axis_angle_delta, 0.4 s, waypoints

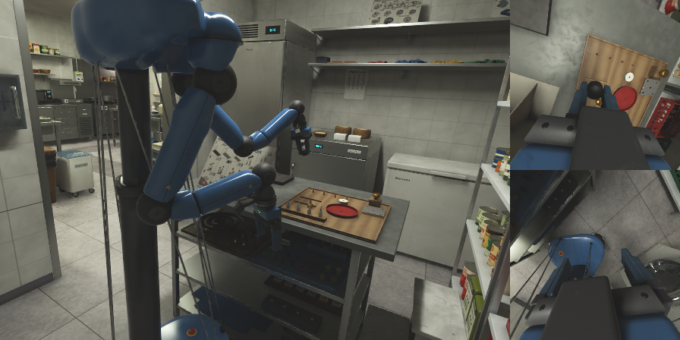R 269 -215 918, 15 0 -99, 8 -100 1, 94. L 669 244 1100, 30 1 -95, 64 -75 19, 29. Base. Camera -126 -982 1383, 38 89 -26, 92 -38 5

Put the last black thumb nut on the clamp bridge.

right position: 0.0 0.0 0.0
left position: -1.0 14.7 3.1; rotation: -0.10 -0.13 0.99 23.3; gripper: 0.0
base: 0.0 0.0 0.0
